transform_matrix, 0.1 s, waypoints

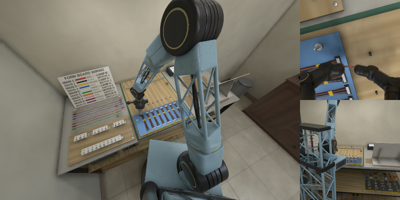R 454 346 53, 1 1 -100, 98 21 1, 19, tips 0 -23 157, 30 115 164, 0 19 160, -30 115 164. Base. Head 7 54. Camera 13 212 827, 59 7 -81, 12 -99 0
matrix: -0.211 0.977 0.011 0.454 0.977 0.211 0.009 0.346 0.007 0.012 -1.000 0.053; gripper: 0.019; thumb: 0.000 -0.023 0.157; index: 0.030 0.115 0.164; middle: 0.000 0.019 0.160; ring: -0.030 0.115 0.164
base: 0.000 0.000 0.000
head: 0.118 0.938

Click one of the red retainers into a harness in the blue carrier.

matrix: 0.473 0.881 0.013 0.433 0.881 -0.473 -0.006 0.335 0.001 0.014 -1.000 0.053; gripper: 0.017; middle: 0.000 0.018 0.159; ring: -0.030 0.116 0.164
head: 0.105 0.926
